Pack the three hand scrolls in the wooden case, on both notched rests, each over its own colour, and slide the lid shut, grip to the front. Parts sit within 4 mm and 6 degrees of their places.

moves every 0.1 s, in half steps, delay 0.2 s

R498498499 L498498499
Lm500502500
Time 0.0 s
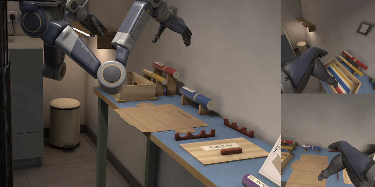C515 R530554650492583556598495521096t515488623i521606624m504606625r487607622l472604602e481577578 L458568779569572505502505400096t515512623i521394624m504394625r487393622l472396602e406607734

Li498500500m500519499r500511501l500502501
Li496500500m500544485r500542494l502524507
Li495500500m502556462r502564467l506554496
Lm502543456r503553448l507562468
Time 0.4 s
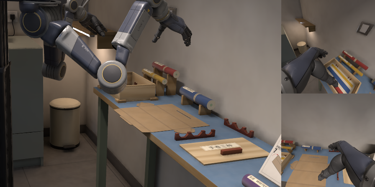C515 R530554650492583555598496521096t515488623i521606624m504606625r487607622l472604602e482577578 L458568780569572505502505400096t515512623i520394624m504405625r487399622l472397603e406607734

Li498500500m502519467r502525453l504539454
Ll501513464
Lm500501493r500500492l501500485
Lm500500496r500500497l501500497
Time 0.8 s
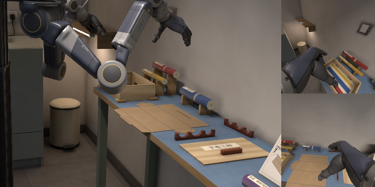C515 R530554650492583555598496521096t515488623i521606624m504606625r487607622l472604602e482577578 L458568780569572505502505400071t515512623i516396624m506456580r490460571l478462570e406607734

Rm500498500 Ll501500498
Ri498500500m500481499r500489501l500498501
Ri496500500m500456485r500458494l502476507 Ll500500498
Ri495500500m502444462r502436467l506446496 Ll500500498
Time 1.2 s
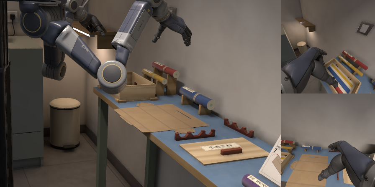C515 R530554650492583555598496521096t515488623i521606624m504605625r487607622l472604602e482577578 L458568780569572505502505400072t515512623i516395624m506456575r490460567l479461562e406607734

Rm502457456r503447447l507438468
Ri498500500m502481467r502475452l504461454
Rl501487464
Rm500499493l501500483
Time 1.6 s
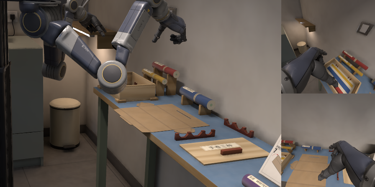C515 R530554650492583555598496521072t515488623i516604624m506545586r490540582l478542588e482577578 L458568780569572505502505400072t515512623i516395624m506456575r490460566l478461560e406607734

Rm500500496l501500495
Rr500500499l501500496 B501497504
Rl500500498 B505489514
B511478527
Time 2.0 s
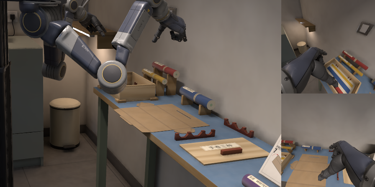C515 R530554650492583555598496522072t515488623i516605624m506544575r490540567l479539561e482577578 L458568780569572505502505400072t515512623i516395624m506456575r490460566l478461560e406607734

B517468540
L505496489 B522459551
R503502493 B525452560
B528448566
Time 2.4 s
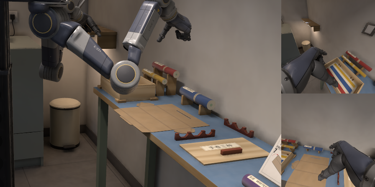C515 R536554654486583554595495531072t515488623i516605624m506544575r490540566l478539560e492577577 L452568775568572511512504401072t515512623i516395624m506456575r490460566l478461560e405606727

B530446569
B530446570
B529447568
B527451563
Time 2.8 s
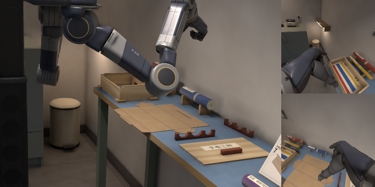C515 R549554661475583550587496550072t515488623i516605624m506544575r490540566l478539560e520577577 L441568763564572525532505405072t515512623i516395624m506456575r490460566l478461560e405607707

B523457556
B519464546
B514472534
B508483521
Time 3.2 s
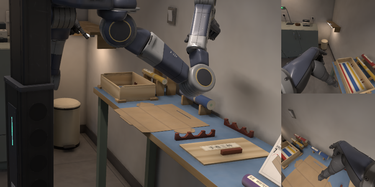C515 R559555670466583545576496565072t515488623i516605624m506544575r490540566l478539560e547577584 L434567750558572537549505413072t515512623i516395624m506456575r490460566l478461560e409607687

B503494509
hold
hold
hold
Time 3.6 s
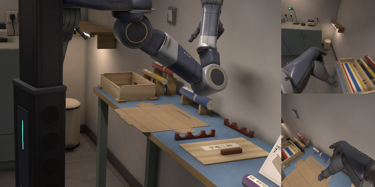C515 R562554674464583543572496569072t515488623i516605624m506544575r490540566l478539560e557577587 L433567746556572540554505416072t515512623i516395624m506456575r490460566l478461560e411607680

hold
hold
hold
hold
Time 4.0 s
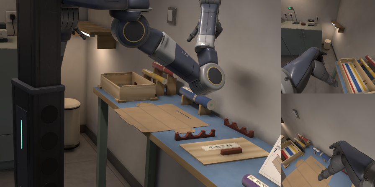C515 R561554674464583543572496569072t515488623i516605624m506544575r490540566l478539560e557577587 L432568747556572540554505416072t515512623i516395624m506456575r490460566l478461560e411607681

hold
hold
R505506493497496497500t500504501i499496501 L516502492499504502500t500496501i499504501
R512514486494490493500t500505501 L536506485498510506500t500495501
